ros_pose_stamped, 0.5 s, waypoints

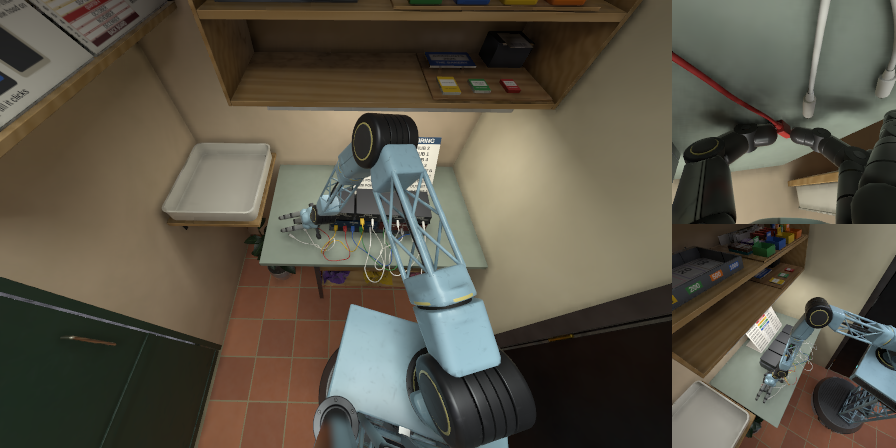R 618 561 11, 34 48 -80, -61 77 20, 15, tips 0 -20 158, 30 125 157, 0 18 160, -30 122 159. Base. Camera 8 224 998, 53 16 -83, 28 -96 0
pose: {position: {x: 0.6181, y: 0.5606, z: 0.0111}, orientation: {x: -0.284, y: 0.906, z: 0.189, w: 0.249}}
gripper: {position: 0.0147}
thumb: {thumb_x: 0.0000, thumb_y: -0.0203, thumb_z: 0.1579}
index: {index_x: 0.0303, index_y: 0.1251, index_z: 0.1565}
middle: {middle_x: 0.0000, middle_y: 0.0176, middle_z: 0.1600}
ring: {ring_x: -0.0303, ring_y: 0.1224, ring_z: 0.1591}
base: {forward: 0.0000, left: 0.0000, turn_left: 0.000}

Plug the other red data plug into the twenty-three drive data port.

pose: {position: {x: 0.6183, y: 0.5609, z: 0.0098}, orientation: {x: -0.284, y: 0.906, z: 0.190, w: 0.249}}
gripper: {position: 0.0000}
thumb: {thumb_x: 0.0000, thumb_y: -0.0085, thumb_z: 0.1513}
index: {index_x: 0.0303, index_y: 0.1191, index_z: 0.1615}
middle: {middle_x: 0.0000, middle_y: -0.0035, middle_z: 0.1486}
ring: {ring_x: -0.0303, ring_y: 0.1203, ring_z: 0.1602}
base: {forward: -0.0001, left: 0.0000, turn_left: 0.000}
